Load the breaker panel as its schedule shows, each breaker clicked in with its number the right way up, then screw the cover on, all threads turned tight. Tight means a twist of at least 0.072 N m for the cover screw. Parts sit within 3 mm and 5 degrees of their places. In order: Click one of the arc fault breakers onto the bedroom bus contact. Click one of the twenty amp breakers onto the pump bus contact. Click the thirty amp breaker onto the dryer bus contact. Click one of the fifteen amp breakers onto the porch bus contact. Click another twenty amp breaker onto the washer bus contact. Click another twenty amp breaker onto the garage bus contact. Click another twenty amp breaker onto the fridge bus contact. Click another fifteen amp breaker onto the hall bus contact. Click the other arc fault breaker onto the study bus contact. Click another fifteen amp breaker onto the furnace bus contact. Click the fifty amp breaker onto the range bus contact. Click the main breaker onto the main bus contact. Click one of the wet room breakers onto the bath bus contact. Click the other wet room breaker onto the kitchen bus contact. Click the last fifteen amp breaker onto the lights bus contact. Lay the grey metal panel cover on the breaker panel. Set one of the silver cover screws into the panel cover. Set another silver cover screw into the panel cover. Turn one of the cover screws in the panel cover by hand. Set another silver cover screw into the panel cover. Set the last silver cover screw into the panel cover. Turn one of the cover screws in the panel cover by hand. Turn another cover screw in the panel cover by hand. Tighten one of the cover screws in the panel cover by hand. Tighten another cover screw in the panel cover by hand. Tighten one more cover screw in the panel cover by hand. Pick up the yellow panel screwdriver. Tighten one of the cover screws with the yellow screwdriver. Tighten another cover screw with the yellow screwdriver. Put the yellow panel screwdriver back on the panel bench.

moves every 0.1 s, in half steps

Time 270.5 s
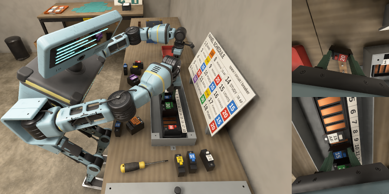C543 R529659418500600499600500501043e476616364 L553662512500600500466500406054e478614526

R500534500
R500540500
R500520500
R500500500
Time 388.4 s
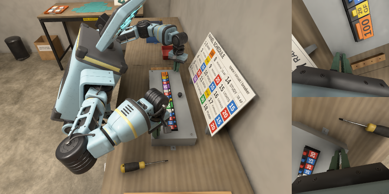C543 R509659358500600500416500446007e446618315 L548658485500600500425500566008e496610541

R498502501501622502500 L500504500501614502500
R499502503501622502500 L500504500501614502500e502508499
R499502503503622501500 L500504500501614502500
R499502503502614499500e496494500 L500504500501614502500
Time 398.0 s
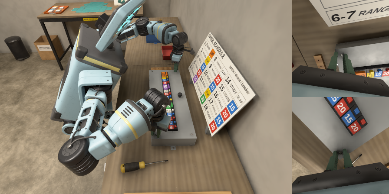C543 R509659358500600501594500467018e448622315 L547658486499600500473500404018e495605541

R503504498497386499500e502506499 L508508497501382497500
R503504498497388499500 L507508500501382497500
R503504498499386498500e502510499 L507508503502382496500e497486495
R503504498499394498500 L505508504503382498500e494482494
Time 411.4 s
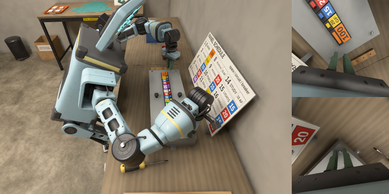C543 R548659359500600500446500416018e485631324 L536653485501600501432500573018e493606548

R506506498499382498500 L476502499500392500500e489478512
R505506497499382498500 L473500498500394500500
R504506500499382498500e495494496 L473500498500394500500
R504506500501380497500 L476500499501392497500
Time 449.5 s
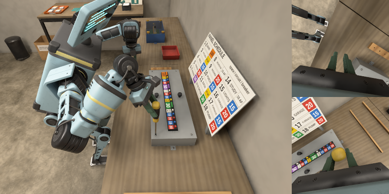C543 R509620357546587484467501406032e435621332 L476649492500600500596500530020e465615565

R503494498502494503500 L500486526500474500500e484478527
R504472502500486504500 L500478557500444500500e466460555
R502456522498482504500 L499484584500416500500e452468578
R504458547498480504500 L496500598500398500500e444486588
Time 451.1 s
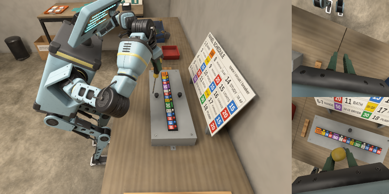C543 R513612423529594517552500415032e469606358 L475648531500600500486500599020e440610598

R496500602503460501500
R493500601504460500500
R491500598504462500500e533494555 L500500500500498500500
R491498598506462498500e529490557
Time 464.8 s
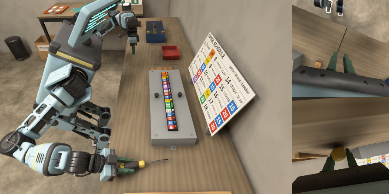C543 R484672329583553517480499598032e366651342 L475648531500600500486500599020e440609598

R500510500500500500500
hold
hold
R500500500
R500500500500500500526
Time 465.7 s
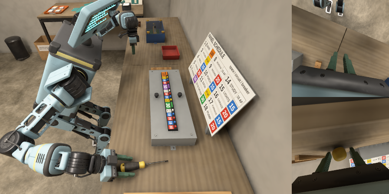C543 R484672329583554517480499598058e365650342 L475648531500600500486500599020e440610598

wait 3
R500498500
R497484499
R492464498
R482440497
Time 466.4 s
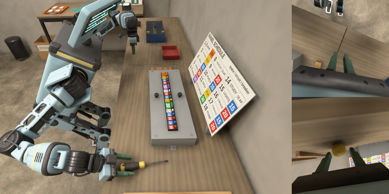C543 R483669328583553517480499598058e365649342 L475648531500600500486500599020e440610598

R473420496e488482503
R471402495e491482501
R473396496e500478496
R481410496e500472493
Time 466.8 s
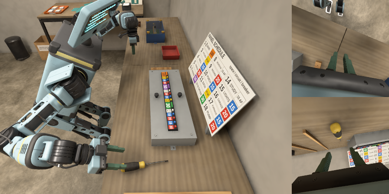C543 R478652327583554517481499598058e363644342 L475649531500600500486500599020e440609598

R489432498e506474491
R496462500e504490495
hold
hold
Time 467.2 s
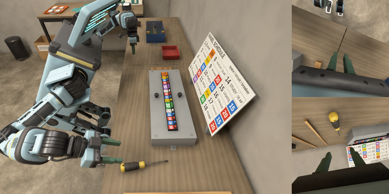C543 R476640327583554517480499598058e364641341 L475648531500600500486500599020e440609598

hold
hold
hold
hold
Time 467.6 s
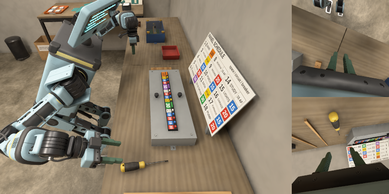C543 R476640327583553517480499598058e364641341 L475648531500600500486500599020e440609598

hold
hold
hold
hold
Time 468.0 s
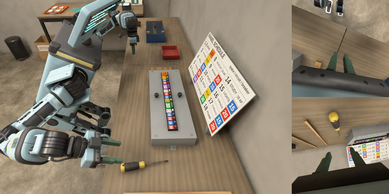C543 R476640327583553517480499598058e364641341 L475648531500600500486500599020e440609598

done
